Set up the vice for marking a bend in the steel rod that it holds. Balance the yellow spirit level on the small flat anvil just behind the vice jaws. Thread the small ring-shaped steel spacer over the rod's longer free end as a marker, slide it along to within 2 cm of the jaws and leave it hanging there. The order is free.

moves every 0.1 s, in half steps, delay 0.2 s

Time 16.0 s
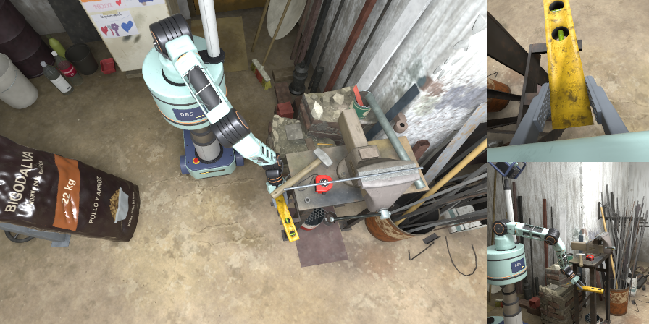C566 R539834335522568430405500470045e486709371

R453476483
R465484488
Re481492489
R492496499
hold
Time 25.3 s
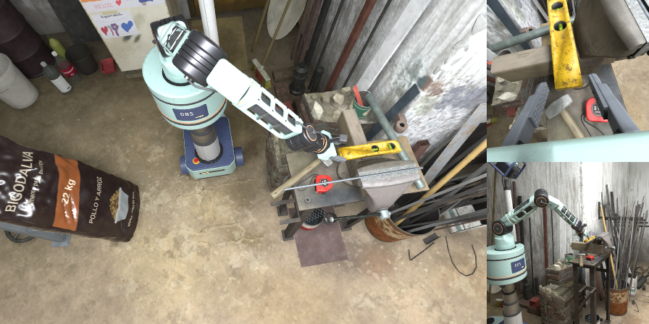C566 R584735359573568509513500401056e469635376

R467538482500508500500
R458552469500512500500
R449570459500514500500
R442590444500520498500
R442602436500522498500
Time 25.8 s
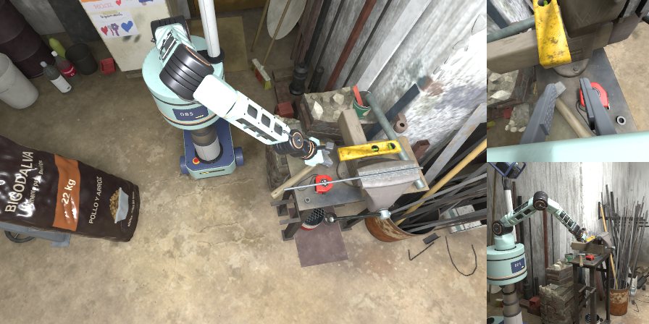C566 R575744354574568504505500400033e460643368

R447600429500522498500
R457588433500520500500
R470566444500516500500
R481546453500512500500
R489532459500510500500
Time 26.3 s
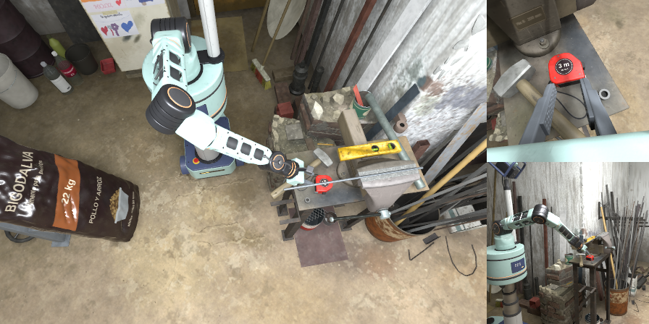C566 R564765339574567492490500401033e447666357

R495528458500508500500
R499526458500508500500
R501522458500508500500
R502514472
R501506486
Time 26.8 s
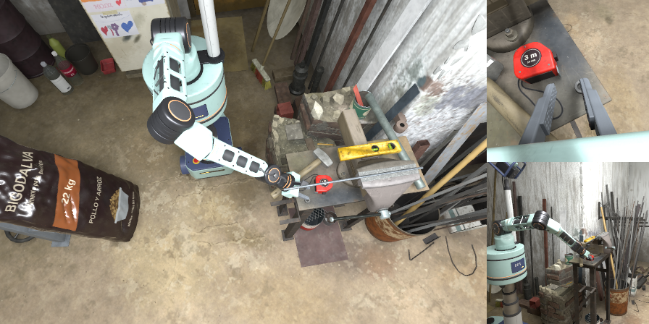C566 R562773329573567487482500402033e447673356

hold
hold
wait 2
R502502500
R504504500
R506508500
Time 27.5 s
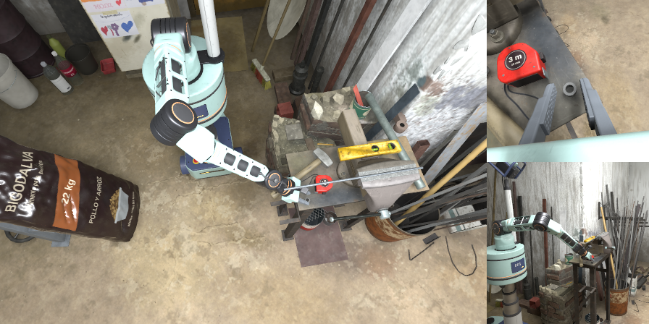C566 R562774326573567486481500402033e448674356

R506508500
R504508500
R504508500
R506508500
R506508500
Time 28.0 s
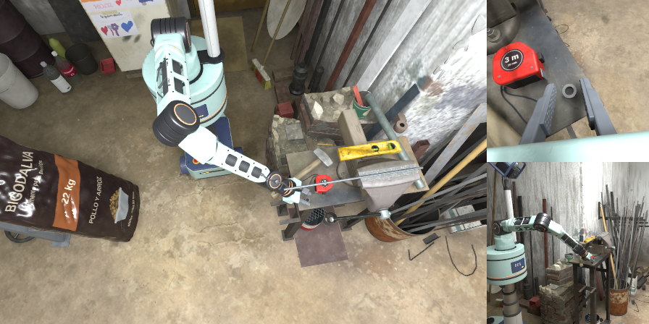C566 R563776326573567486481500402033e449675356

R504508500
R500508500
R498508500
R500510500
R500510500
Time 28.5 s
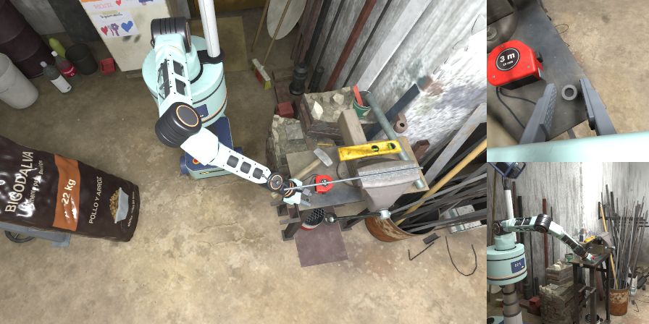C566 R564778326573567486481500402033e450677356

R500510500
R500508502
R498510502
R500498500
hold
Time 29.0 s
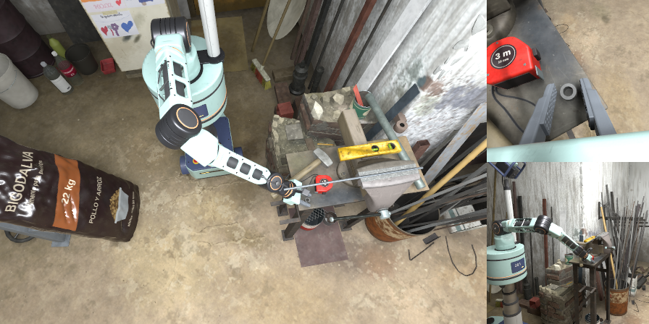C566 R564780326573567486481500402032e450679355

hold
hold
hold
hold
R498500502500500500468
hold
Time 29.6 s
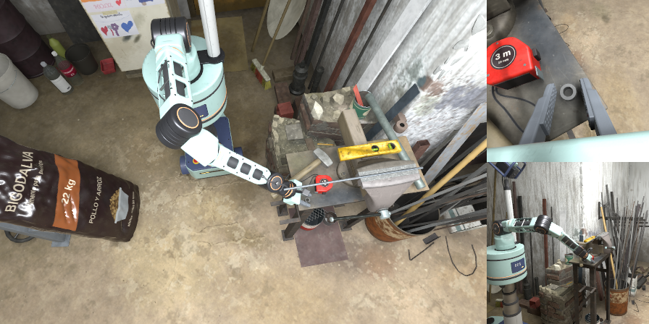C566 R564780326573567486481500402033e450679356

hold
hold
hold
hold
R500492500
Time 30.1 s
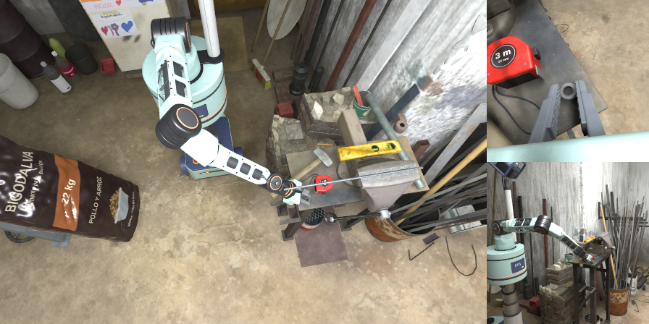C566 R564780326573567486481500402020e450679356

R498480500
R492468503
R482462503
R480470505
R486482503
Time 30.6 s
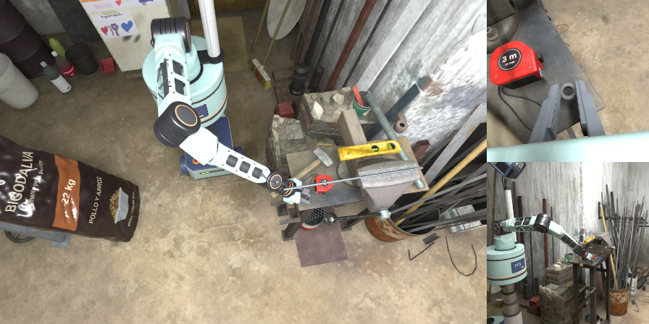C566 R563776326573567486481500402020e450676356

R496494502
hold
hold
hold
R494494498506506496500
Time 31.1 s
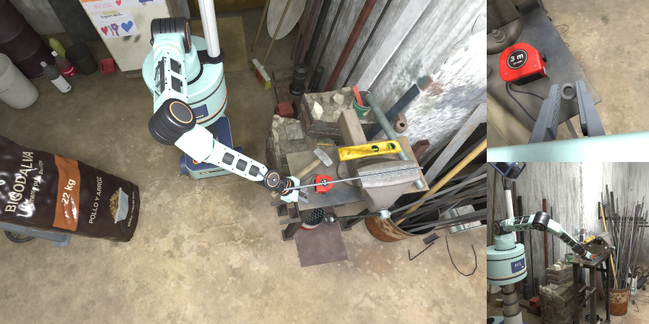C566 R561773327573567486481500402020e447673356

R488490497514514493500
R478482494523522488500
R471476492531528484500
R465470488539536479500
R461464487545540477500
R457460487549542477500
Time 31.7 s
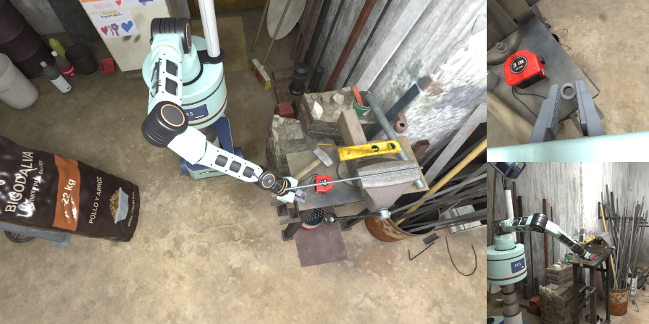C566 R558771326575564485470514406020e440675355

R459456489549544477500
R457454491549544477500
R455452489547544477500
R455452489546544475500
R457452489546544475500
